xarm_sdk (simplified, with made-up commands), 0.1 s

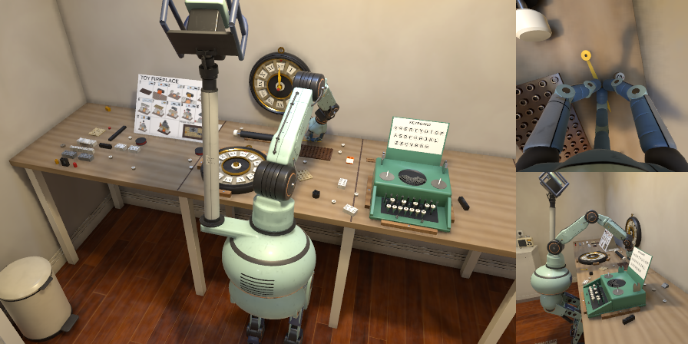R 621 -24 798, 31 30 -90, 71 -71 1, 4, tips 0 -10 147, 9 5 147, -8 5 146. Base. Camera -1063 -245 1858, 77 23 -60, 27 -96 -2
arm.set_servo_cartesian([621.5, -24.4, 798.0, 179.6, -25.7, 45.2])
arm.set_gripper_position(22)
arm.move_thumb(0.0, -10.2, 146.7)
arm.move_index(8.6, 5.2, 147.1)
arm.move_middle(-7.9, 4.7, 146.0)
base.move(0.0, 0.0, 0.0)

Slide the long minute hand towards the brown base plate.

arm.set_servo_cartesian([621.0, -52.3, 796.9, 179.5, -25.5, 45.2])
arm.set_gripper_position(48)
arm.move_thumb(0.0, -10.4, 146.8)
arm.move_index(8.4, 5.2, 147.0)
arm.move_middle(-13.7, 7.6, 148.9)
base.move(0.1, 0.0, 0.0)
